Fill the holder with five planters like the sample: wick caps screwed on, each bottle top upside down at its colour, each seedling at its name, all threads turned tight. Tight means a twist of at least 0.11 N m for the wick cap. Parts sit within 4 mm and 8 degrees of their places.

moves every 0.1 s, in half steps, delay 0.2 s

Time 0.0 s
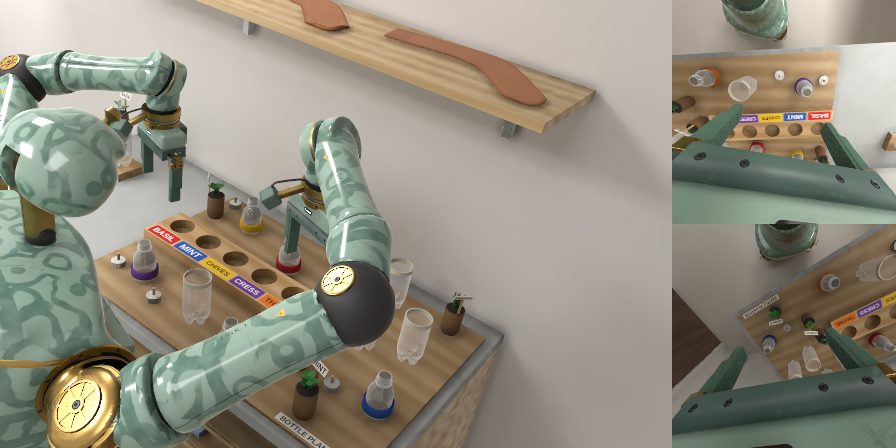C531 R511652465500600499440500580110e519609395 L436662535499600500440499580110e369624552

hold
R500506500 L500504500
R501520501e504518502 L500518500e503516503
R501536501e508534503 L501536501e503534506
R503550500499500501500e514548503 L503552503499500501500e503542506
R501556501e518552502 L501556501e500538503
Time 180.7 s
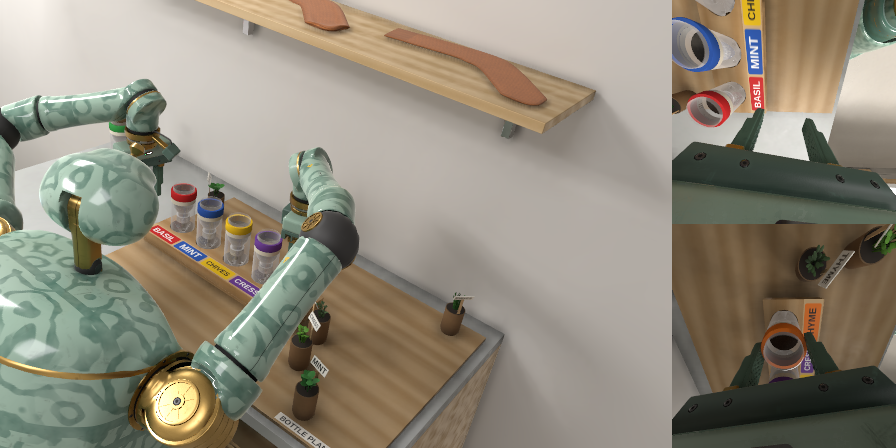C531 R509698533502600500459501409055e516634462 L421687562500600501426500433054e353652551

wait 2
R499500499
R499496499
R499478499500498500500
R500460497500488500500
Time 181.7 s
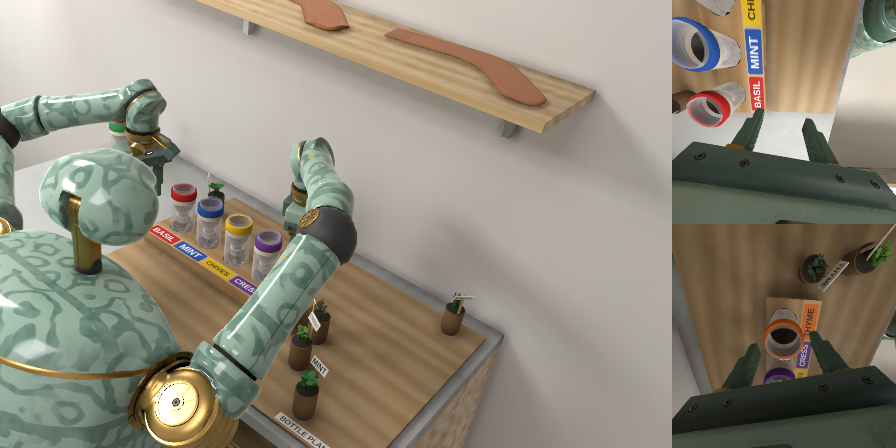C531 R509691532501600500471500404069e515631460 L420687563500600501426500433054e353652551

R512498478497396500500
R512500478497396500497
R512502478500396500500
R512502478500396500500
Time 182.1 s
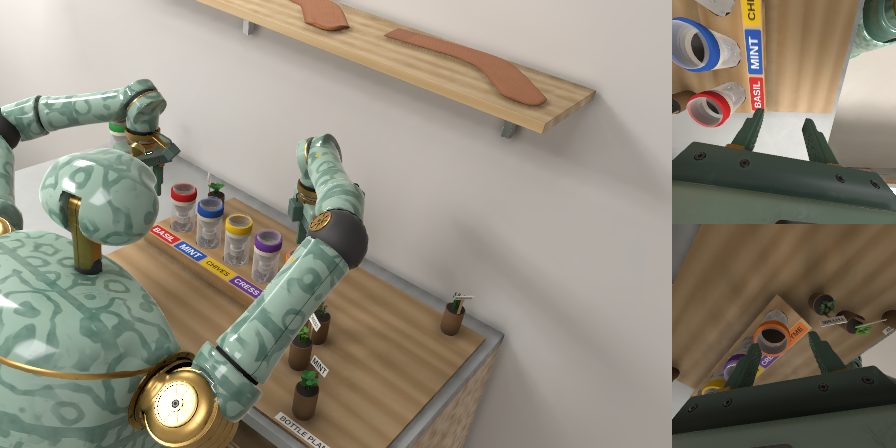C531 R511688528501600500542499409066e518630456 L421687562500600501426500433054e353652551

R512500478499398501500
R512500478497396500500
R512502478499396499500
R512500478500396500496e513494479
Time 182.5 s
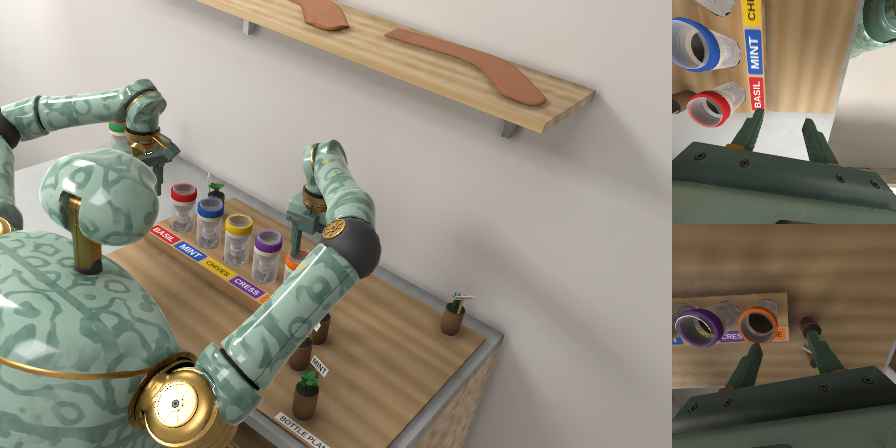C531 R515688523500600500596500473063e524630451 L421687562500600501426500433054e353652551

R512500478499398501500
R512500478499398501500
R511502476500396500500
R514500476500396500500
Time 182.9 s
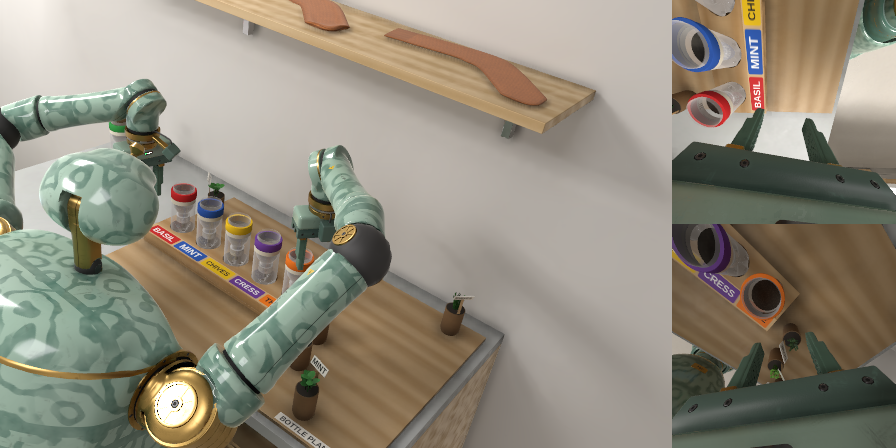C531 R517689519500600500592500539059e526630447 L421687562500600501426500433054e353652551

R512500478500396500500
R511502479500398500496
R512506478500398500500
R511514479499404501500
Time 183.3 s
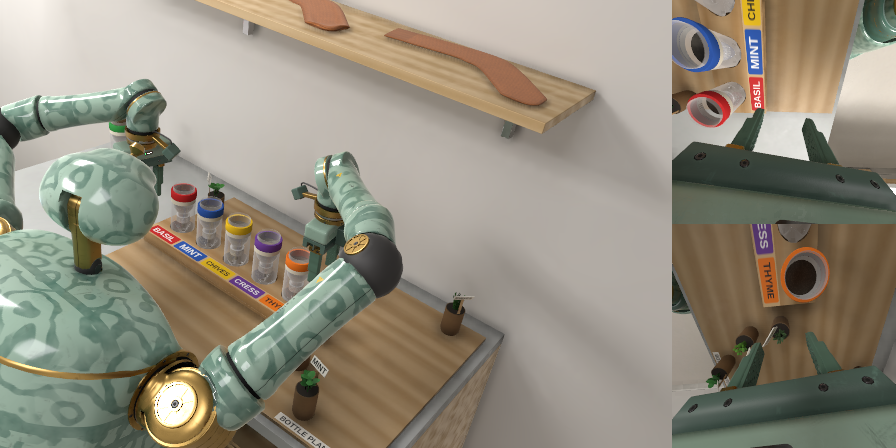C531 R520689514500600500540500592059e530630443 L421687562500600501426500433054e353652551

R508524485499428501500
R505530490500458500500
R502520493499482499500
R500506497
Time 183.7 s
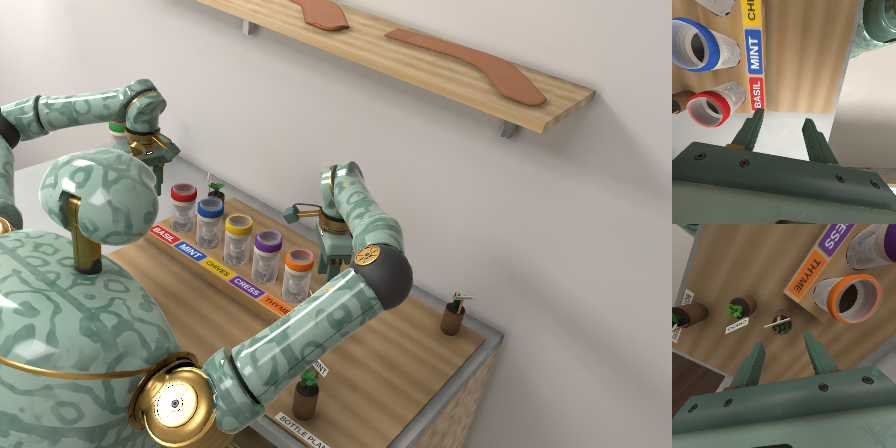C531 R522692510499600500475500597055e534632439 L421687562500600501426500433054e353652551

R499498499500500500500
hold
R499502499
R499522499
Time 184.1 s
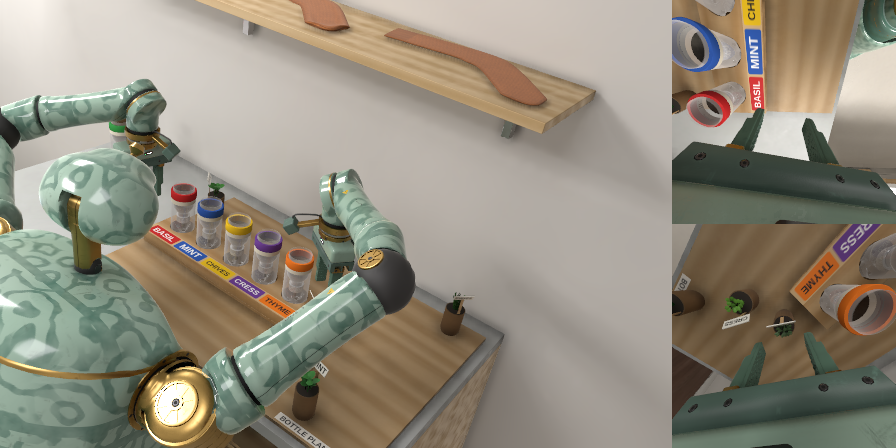C531 R522695510500600499467500594055e535633439 L421687562500600501426500433054e353652551

R499544499
R499568499
R501578499
R500570497e510526507
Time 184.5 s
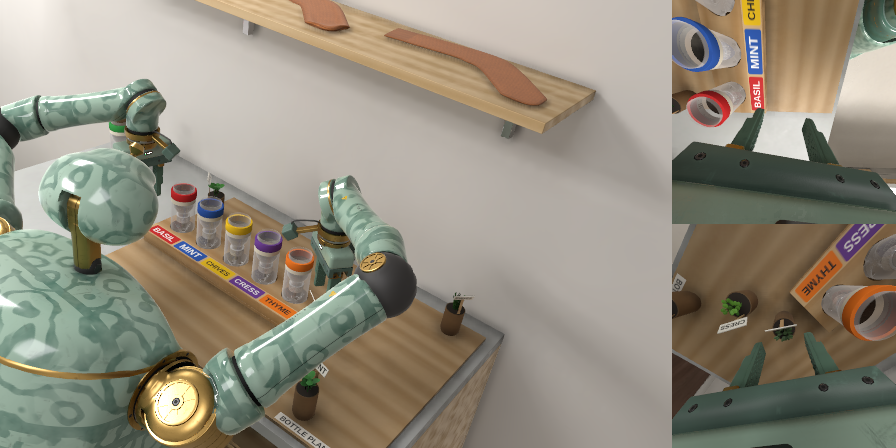C531 R522702510500600499467501594055e537638440 L421687562500600501426500433054e353652551

R499550499e505518506
R497526500
hold
hold
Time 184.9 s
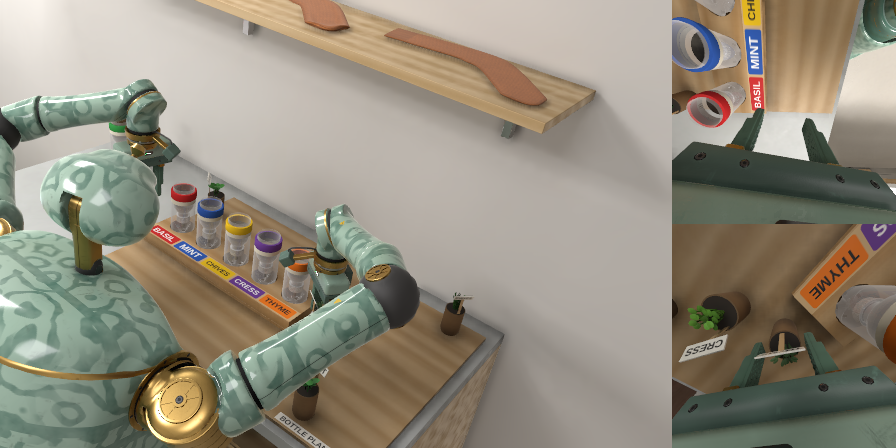C531 R522715509500600499467501594055e539642442 L421687563500600501426500433054e353652551

R499498499500500500497
R500498500500500500496
R500498500500500500497
hold
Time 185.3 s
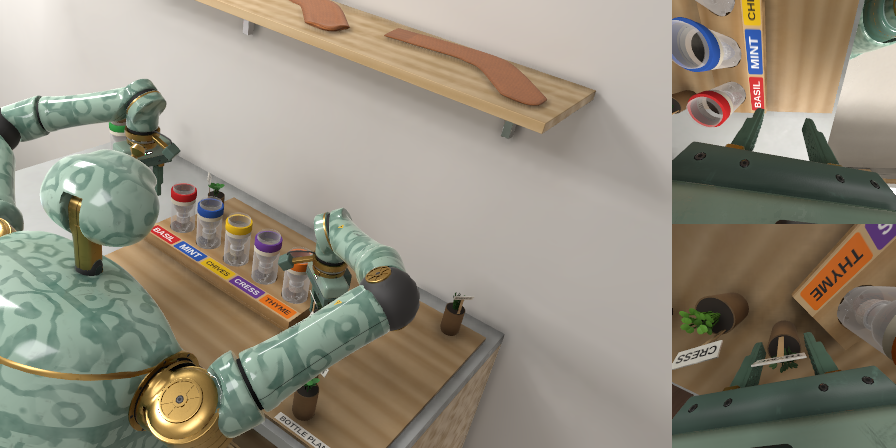C531 R522716510500600499467500594052e539642442 L421687562500600501426500433054e353652551

R499498499501500499497
hold
R500498497500500500497
hold
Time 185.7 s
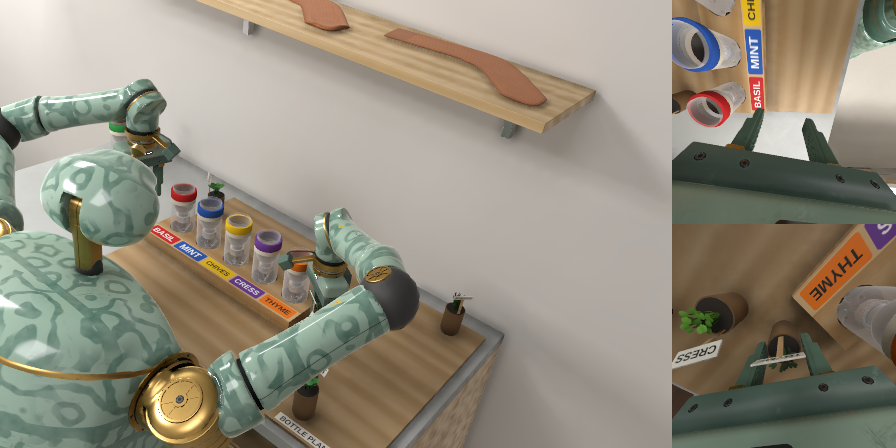C531 R522715510500600500467500594046e538642442 L421687562500600501426500433054e353652551

R500500500500500500497
hold
hold
hold
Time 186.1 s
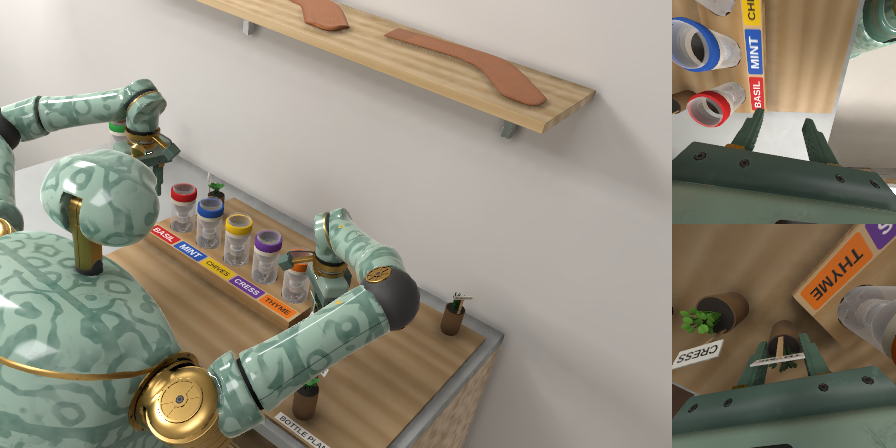C531 R522715510500600500467500594042e538642442 L421687562500600501426500433054e353652551

R500478500
R500450500
R499414499
R499386499
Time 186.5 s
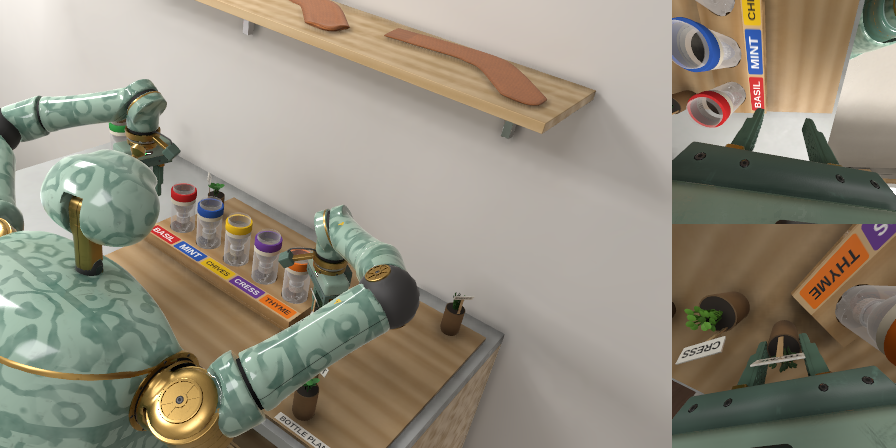C531 R522712510500600499467501594042e538642441 L421687563499600501426500433054e353652551

R499372499
R497374500500508500500
R491396511500540500500
R485428522500574500500
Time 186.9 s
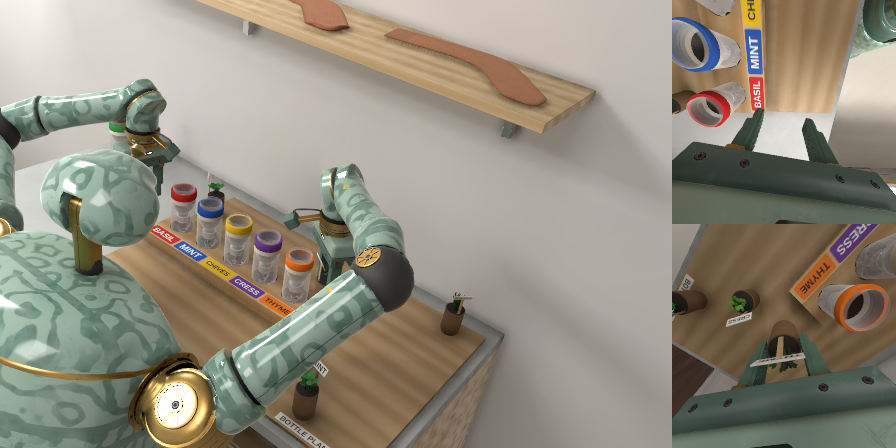C531 R522689510500600500468500595042e534632438 L421687562499600501426500433054e353652551

R482464531499596501500
R480486535500606500500 L500500500
R480496535500608500500e472496534
R479498533500608500500e471496533
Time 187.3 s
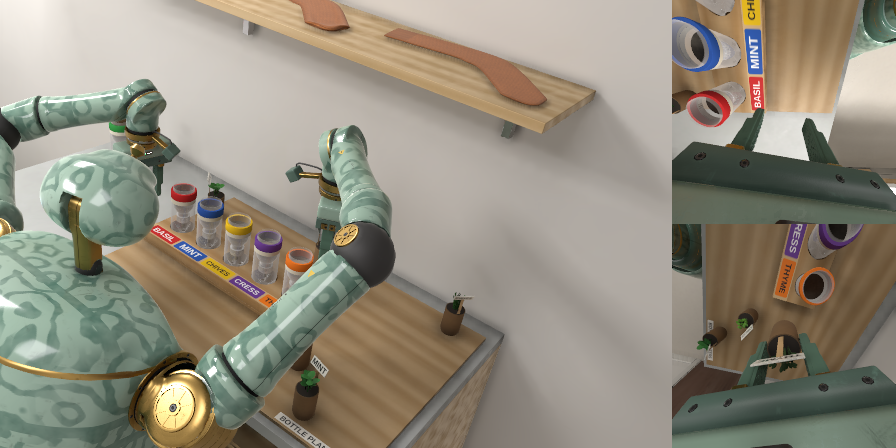C531 R519676515499600499523501597042e526625442 L421687563499600501426500433054e353652551

R479498533500608500500
R479500533500608500500
R480498535501608499500
R479496533501608499500
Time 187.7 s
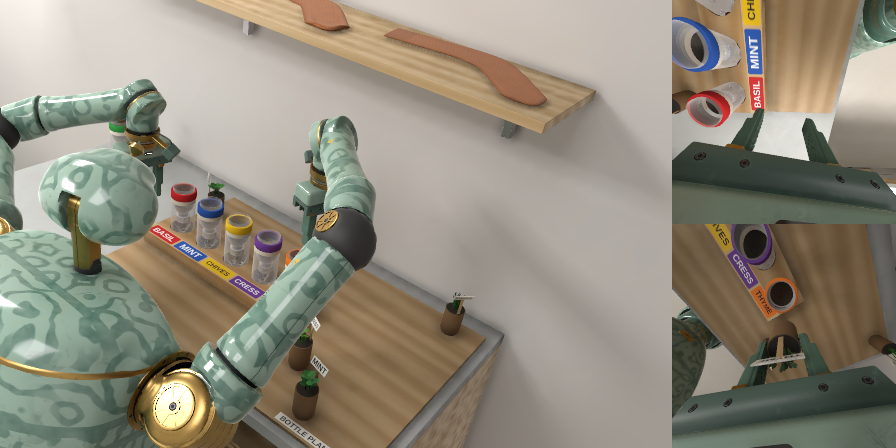C531 R515675522500600499586501551042e520625450 L421687562499600501426500433054e353652551

R478496532500608500500
R481496529500602500500
R485498525501582499500
R490498518501560499500
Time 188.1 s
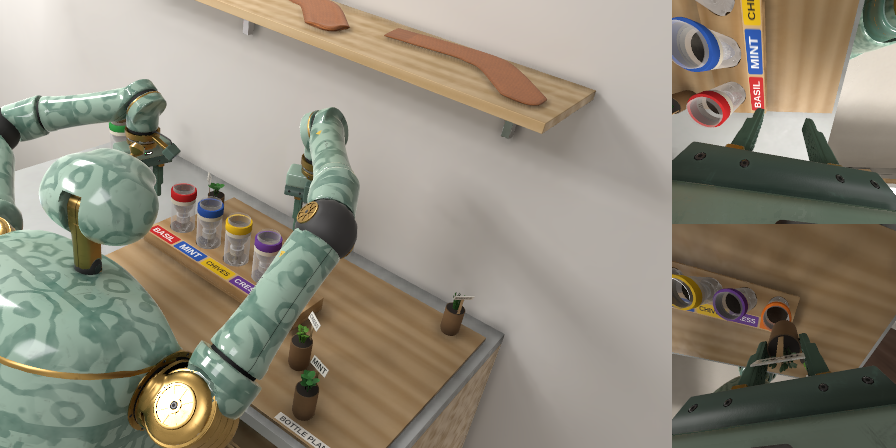C531 R510675530500600499597500475042e513626457 L421687562499600501426500433054e353652551

R494498508500532500500
hold
hold
hold
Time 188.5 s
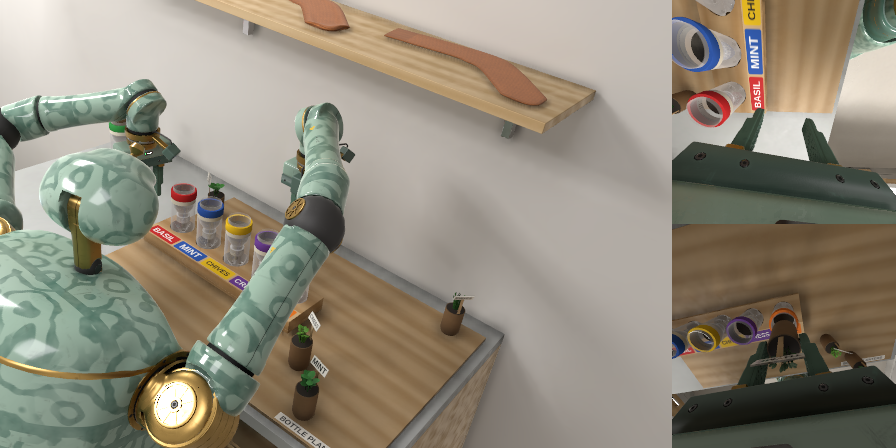C531 R509675533500600499581499441042e509628461 L421687563500600501426500433054e353652551

R500520500
R500542500
R500554500
R501556499
R499552499
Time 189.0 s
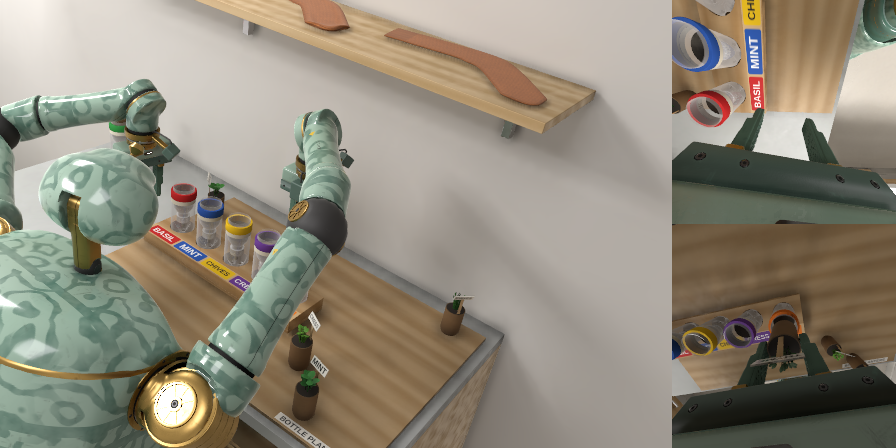C531 R509681533500600499581499442042e512630461 L421687563500600501426500433054e353652551

R499540499
R499522499e503502497
hold
hold
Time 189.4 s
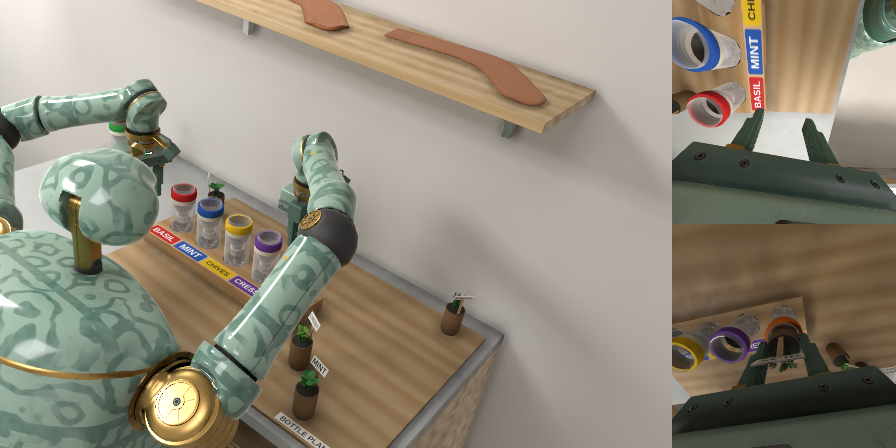C531 R509690533500600499581500442042e515633461 L421687563500600501426500433054e353652551

hold
R500500500500500500513
hold
hold
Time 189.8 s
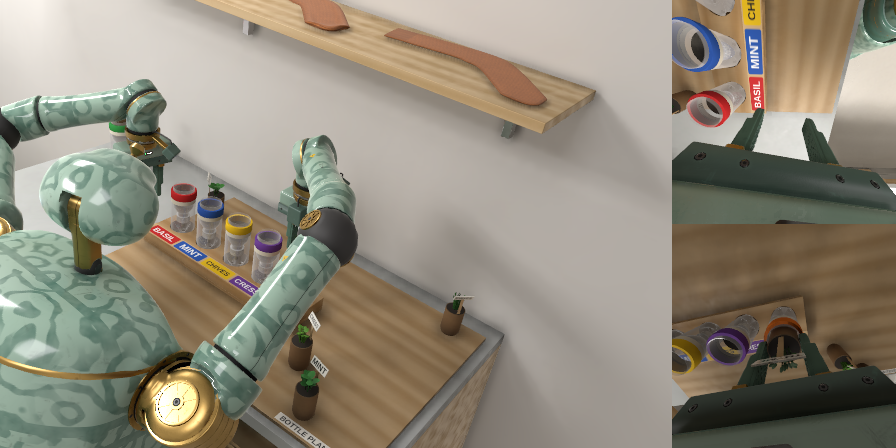C531 R509691533500600499581500442042e515633461 L421687563500600501426500433054e353652551

hold
R499494499
R500476497
R500450497
R500418489
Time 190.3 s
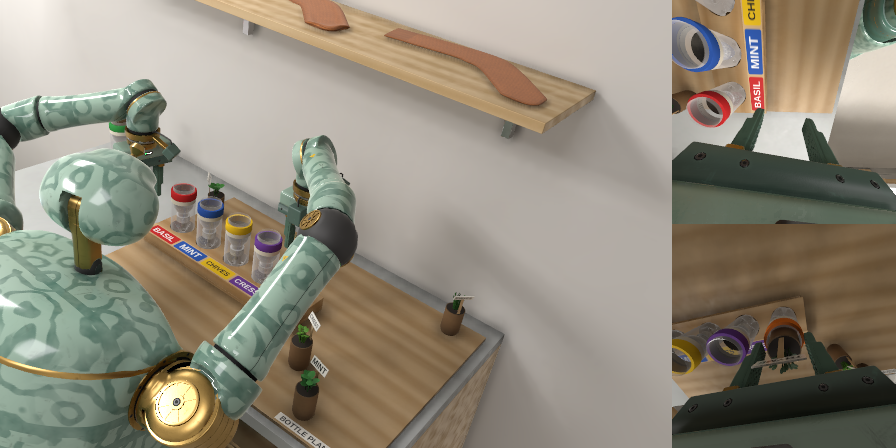C531 R509691533500600499581500442055e515633461 L421687563500600501426500433054e353652551

R501406475500502500500
R505444435500508500500
R512498396500514500500
R514530375501514501500
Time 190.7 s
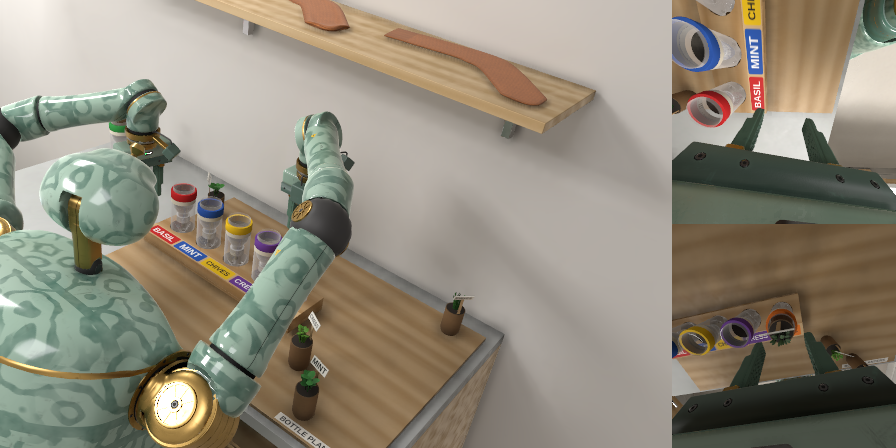C531 R509676531500600500581500442055e511627459 L421687563500600501426500433054e353652551

R513540370500514503500
R510542373499516501500e573514391
R510542373497516500500e573532393
R513542373499514501500e566544395
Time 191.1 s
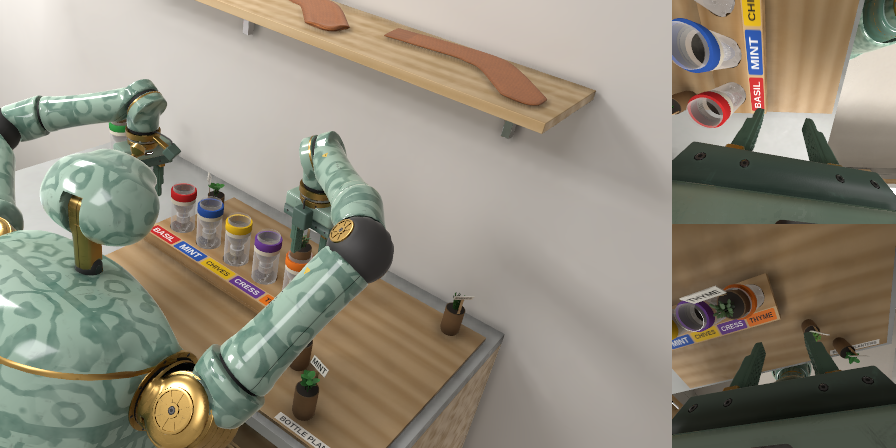C531 R512679507500600501575501434055e526621436 L421687562500600501426500433054e353652551

R513542373499514501500e560556392
R513542376497514500500e549560391
R511538386497514500500e537566402
R506530410497512500500e525556422
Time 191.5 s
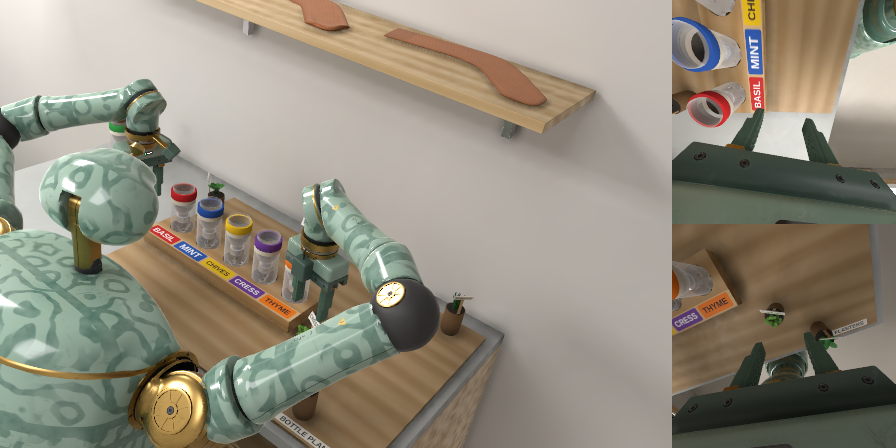C531 R514688481499600501567501426055e540630413 L421687562500600501426500433054e353652551

R505522438499508501500e510536444
R502512468e502516470
hold
R499500499499500499500
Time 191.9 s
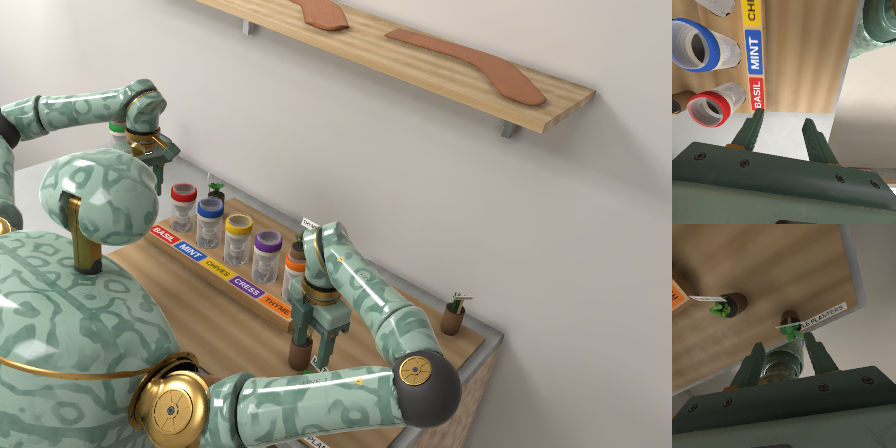C531 R516694462499600500561501421055e546641395 L421687562500600501426500433054e353652551

hold
hold
R502520496
R504546496
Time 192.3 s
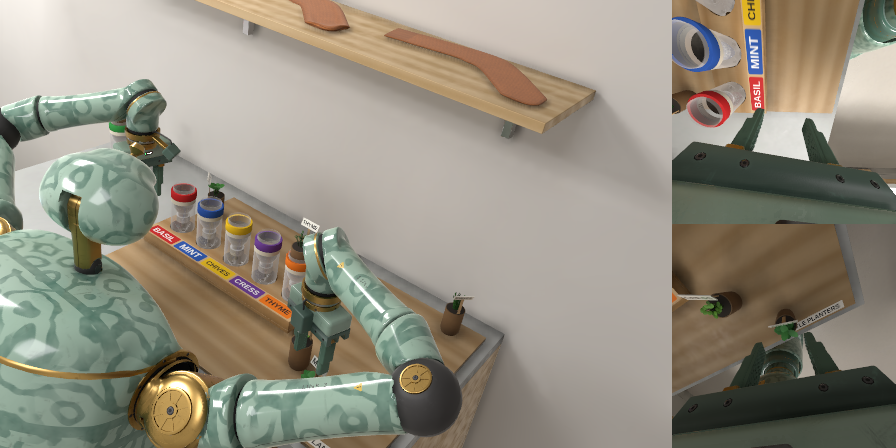C531 R516695460499600500561500421055e546641394 L421687562500600501426500433054e353652551

R503570497
R501580499
R499570499
R499550499
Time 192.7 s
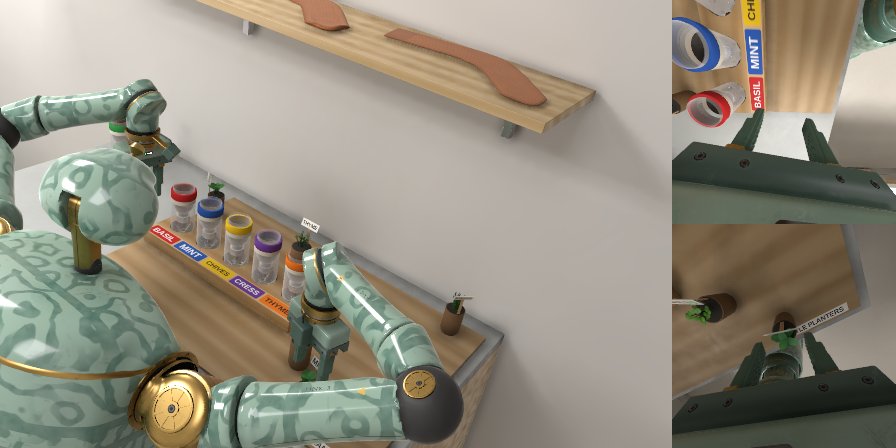C531 R517704460499600500561500421055e548645394 L421687562500600501426500433054e353652551

R499526499
hold
hold
R499498499500500500497
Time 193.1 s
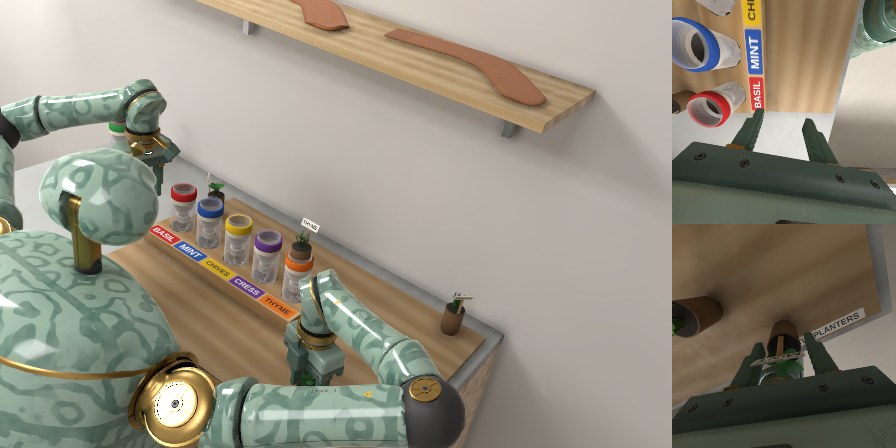C531 R516715460499600500561500421055e550650396 L421687562500600501426500433054e353652551

R499500499500500500496
hold
R500498500500500500497
hold
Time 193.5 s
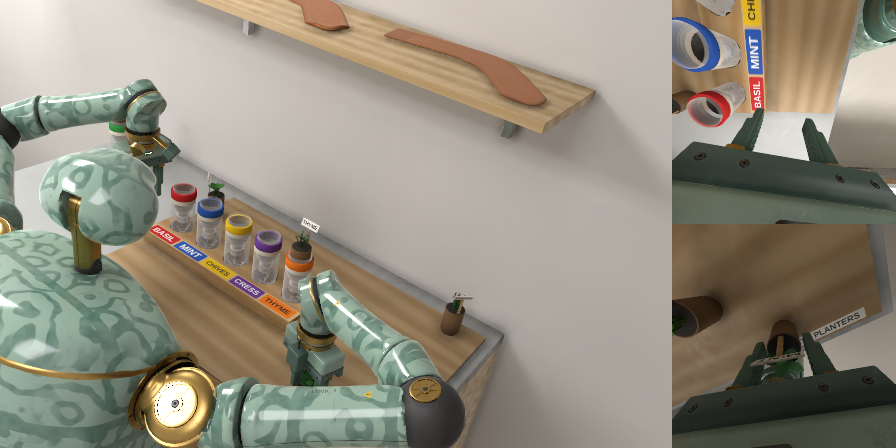C531 R516715460499600500561500421051e550650396 L421687562500600501426500433054e353652551

R500498500500500500497
hold
R499500499500500500497
hold
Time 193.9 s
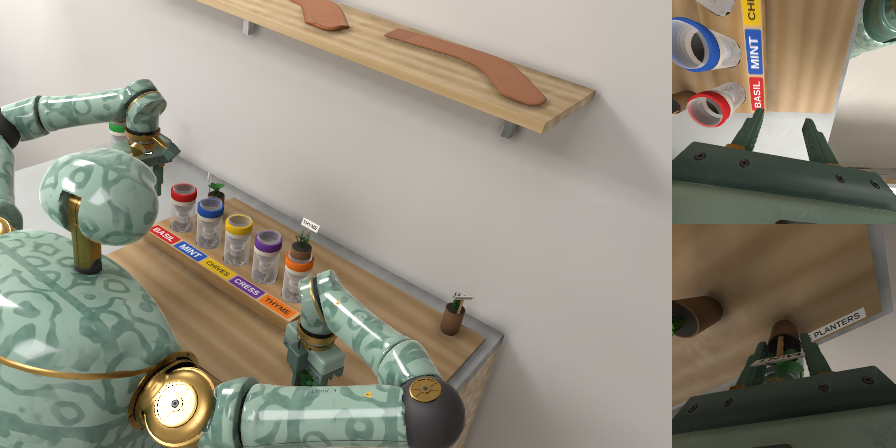C531 R516715460499600500561500421045e550650396 L421687562500600501426500433054e353652551

R499500499500500500497
hold
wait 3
R500480500
R500454500
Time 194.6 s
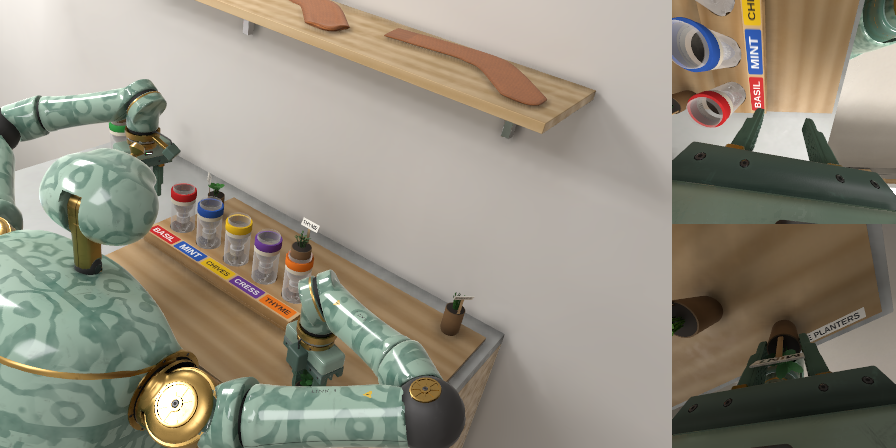C531 R516715460499600500561500421042e550650396 L421687562500600501426500433054e353652551

R500422500e485462490
R499400501
R491392520
R480402543
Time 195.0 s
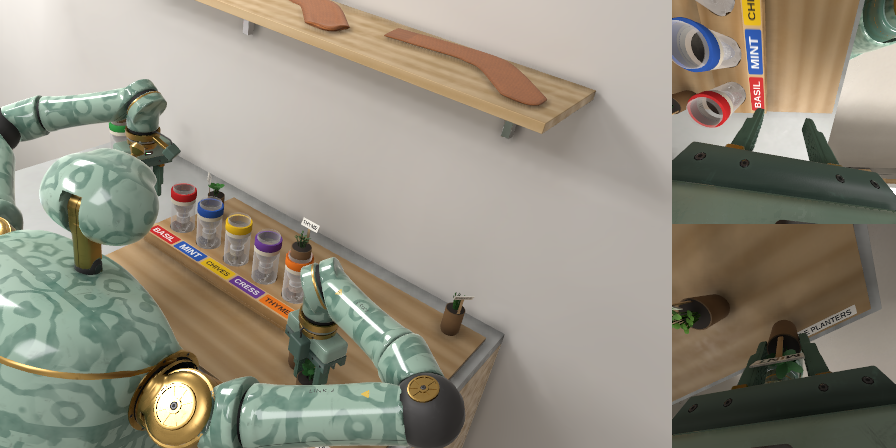C531 R517704460499600500561500421042e547644394 L421687562499600501426500433054e353652551

R469434575
R457464600500498500500
R452480613
R451482614
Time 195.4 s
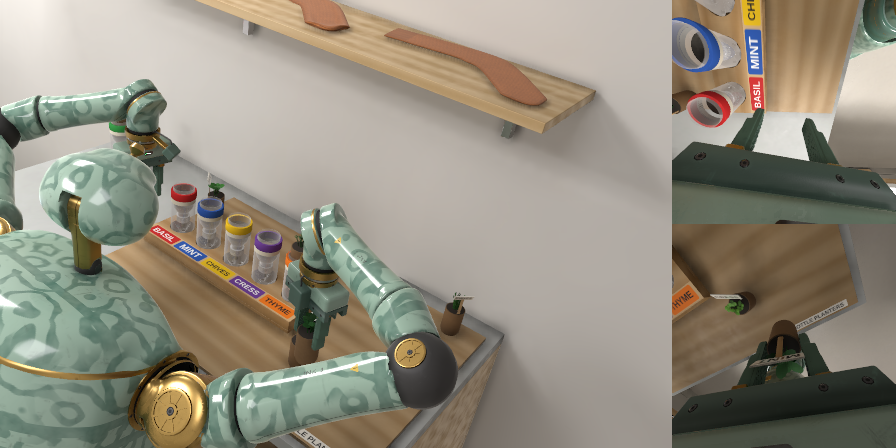C531 R513687468499600500561500420042e544635403 L421687562499600501426500433054e353652551

R452482613
R451482614e443478611
R451482614501498499500
R452482613
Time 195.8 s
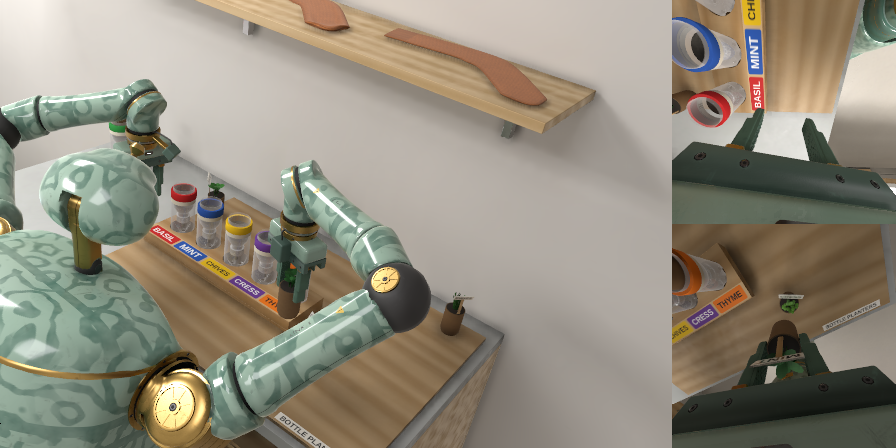C531 R503683492500600499561499421042e536628428 L421687562499600501426500433054e353652551

R451482614503498500500
R452484613
R454484609
R460484601
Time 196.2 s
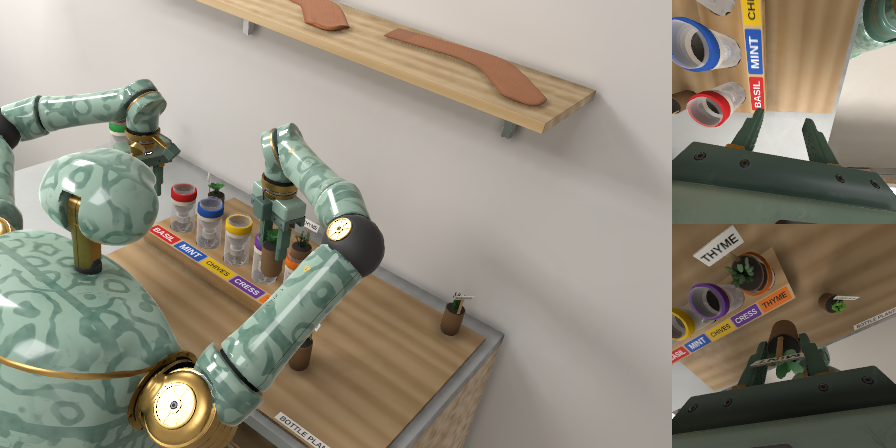C531 R493678516500600499562499422042e521626450 L421687563499600501426500433054e353652551

R469488578
R478494553
R489498527
R497498511
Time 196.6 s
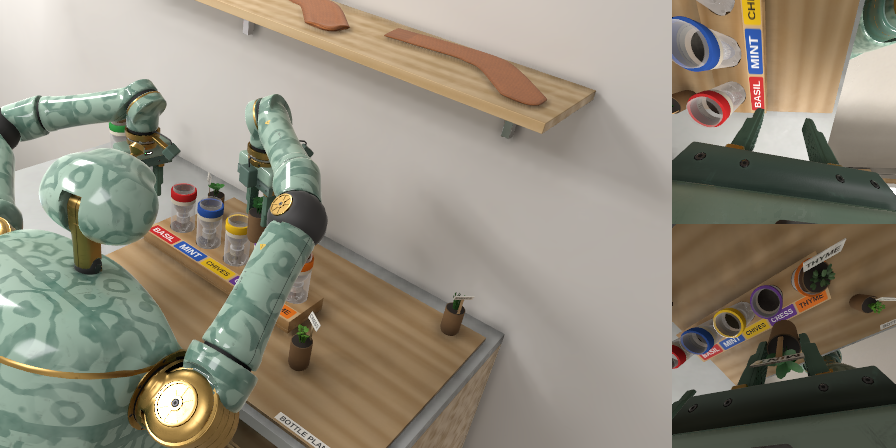C531 R484675538500600499562499422042e498631469 L420688563499600501426500433054e353652551

R501498501500498500500
hold
hold
R499500499
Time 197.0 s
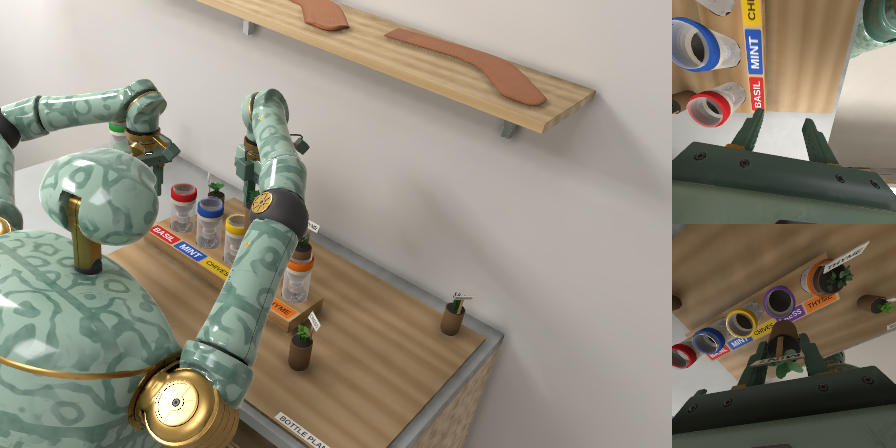C531 R483674541500600499563500422042e496632471 L421687563500600501426500433054e353652551

B502501504
B506502511
B511503520
B515504527
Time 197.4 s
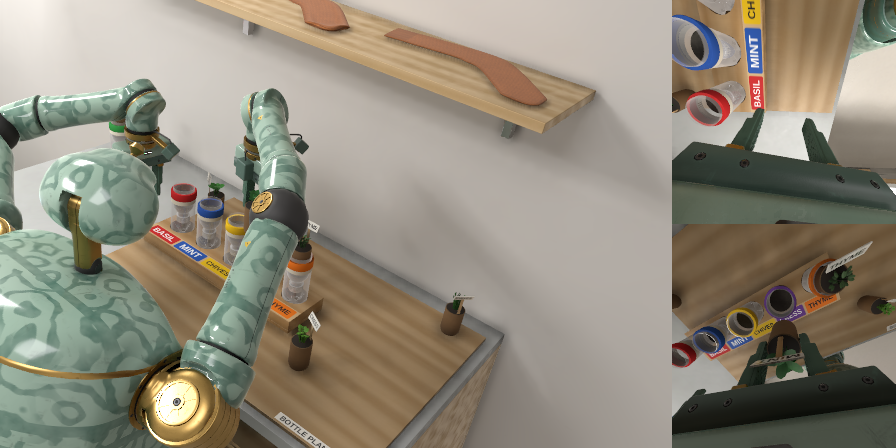C531 R482674541500600499564500423042e495632471 L420687563499600501426500433054e352652551

B517505532
B519506536
B520507538
B519507538
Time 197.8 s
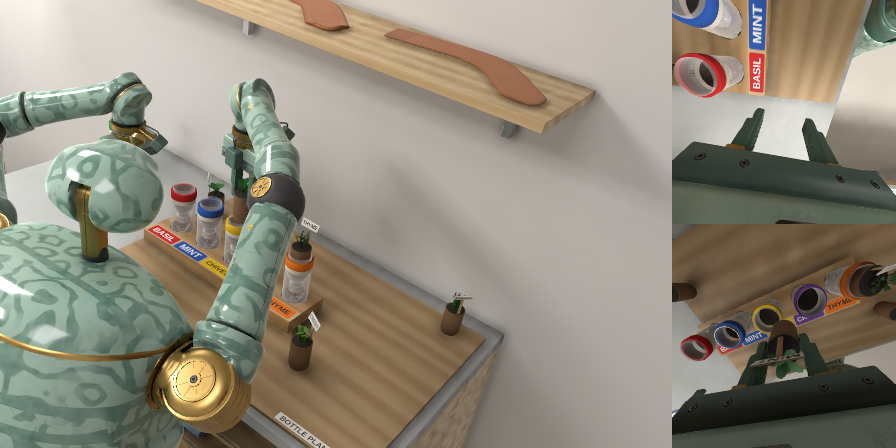C531 R474675554500600499570500429042e494632483 L410687570499600501432500427054e345652552

B518506535
B516505531
B514504526
B510503518
